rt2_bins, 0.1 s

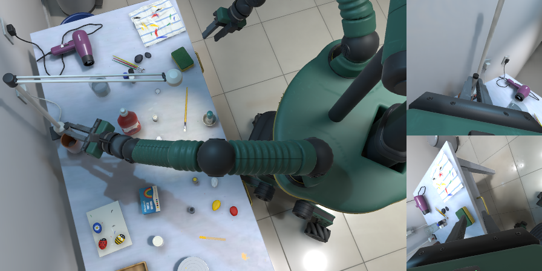R 542 -167 198, 46 30 -84, -70 -46 -55, 43. L 778 397 310, 93 4 -36, 4 -100 0, 14. Base. Camera 219 588 1573, 13 -27 -95, -90 -43 0

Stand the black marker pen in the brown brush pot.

0 128 128 128 128 128 128 155 135 131 127 128 128 129 233 128 128 128
